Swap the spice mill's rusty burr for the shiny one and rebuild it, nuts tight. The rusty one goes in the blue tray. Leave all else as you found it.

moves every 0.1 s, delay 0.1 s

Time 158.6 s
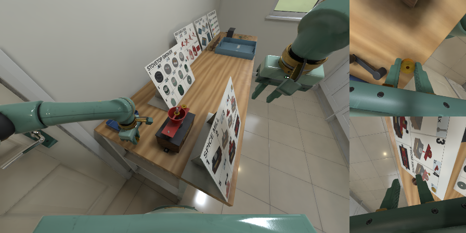C550 R571558318511596527408499539032e625507261 L455625318500600500486500401027e393551287 E500549

L521470499500456500500
L525470499500451500500
L528472498500449500500
L530473498500449499500
L529474498500450499500
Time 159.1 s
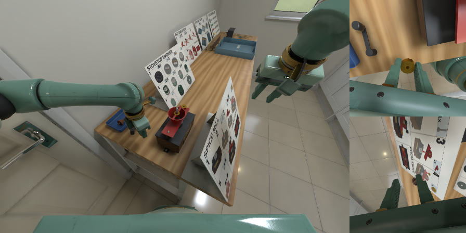C550 R571558318511596527408499539032e625507261 L468608317500600500566500425027e400539294 E500549

L530474498500449500500
L531475498500449500500
L532476498500450499500
L532478498500450499500
L531482498500454500500
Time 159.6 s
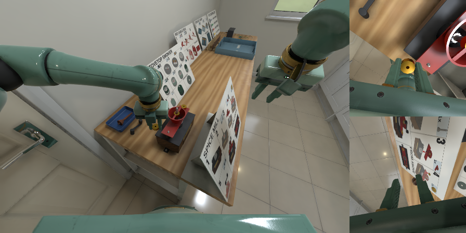C550 R571558318511596527408499539032e625507261 L484595316501600500600499508027e414524300 E500549

L528487498500460500500
L520495498500471499500
L513501499501480499500
L505503499500490500500
L501501499500497500500
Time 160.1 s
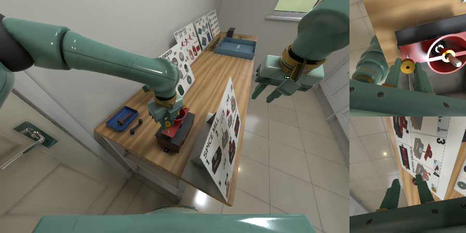C550 R571558318511596527408499539032e625507261 L495592315501600500580499560027e427514301 E500549

hold
hold
L500507500
L500514500
L500516499501499500500
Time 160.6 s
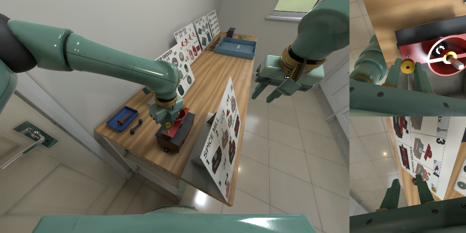C549 R571558318511596527408499539032e625507262 L495594315501600500579499561027e428514301 E500549

L500513499
L500508499
hold
hold
hold
L499500499500500499500
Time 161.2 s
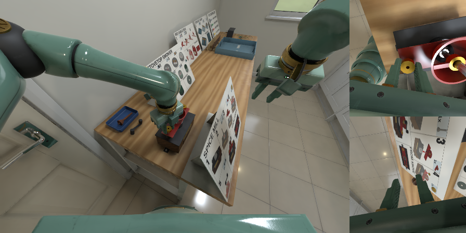C550 R571558318511596527408499539032e625507261 L496599315501600501579499562027e429518302 E500549

L499501500
L499503500
L500504500
L500505499
L500505499
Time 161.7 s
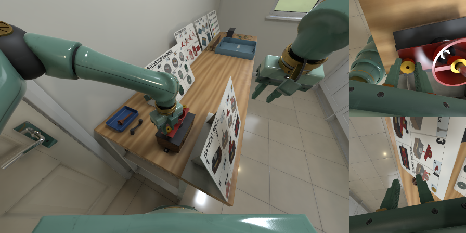C550 R571558318511596527408499539032e625507261 L495601315502600501579498562027e428519302 E500549

hold
hold
L499502500500524500500
L500502500500547500500
L500502500501557500500
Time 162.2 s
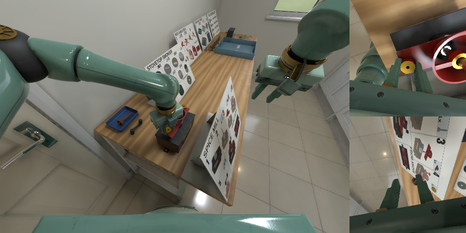C549 R571558318510596527408499539032e624507262 L495601315502600500591498542027e428520303 E500549

L500502500501557500500
L500502500501558501500
L499502500501558500500
L499502500501559500500
L500502500501558501500
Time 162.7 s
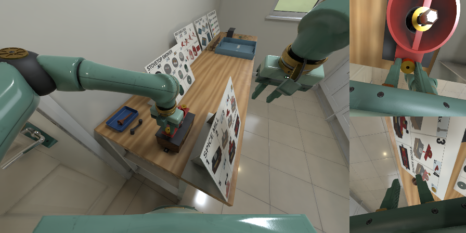C549 R571558318510596527408499539032e625507262 L495601315502600501583499444027e425529303 E500549

L500502500501558501500
L500502500501557500500e496521499
L499502500501557500500
L499502500501558501500
L500502500501558501500
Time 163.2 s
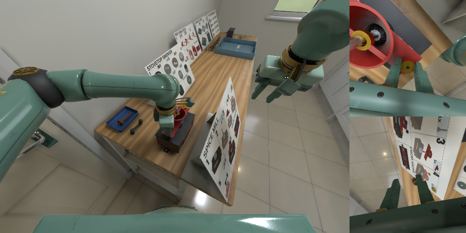C549 R571559318510596527408499539032e625507262 L495602315502600500493500400027e423539303 E500549

L500501500501558500500
L500501500501558500500e499521498
L500501500501558500500
L500501500502558500500
L500501500502558500500
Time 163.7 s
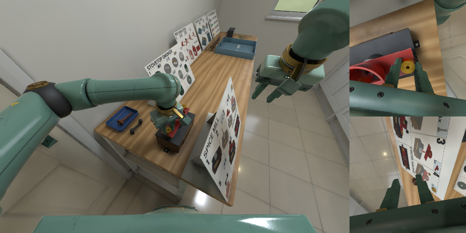C550 R571558318510596527408499539032e625507261 L495601315501600500410501456027e423547302 E500549

L500501500501558500500
L500501500500558500500
L500501500501558500500e502521495
L500501500501558500500
L500501500500558500500
